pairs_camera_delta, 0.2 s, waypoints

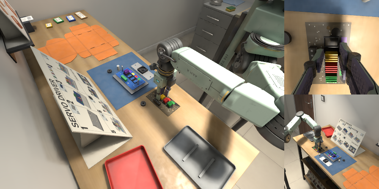R 93 -1 685, -1 62 78, 76 -51 41, 30. Base. Camera 564, 1 -62 -78

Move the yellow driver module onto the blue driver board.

position x=+0 y=+1 z=+2 rotation rx=+0.1 ry=+0.3 rz=-0.1 grip=-11 | base forward=+0 left=+0 turn_left=+0.0
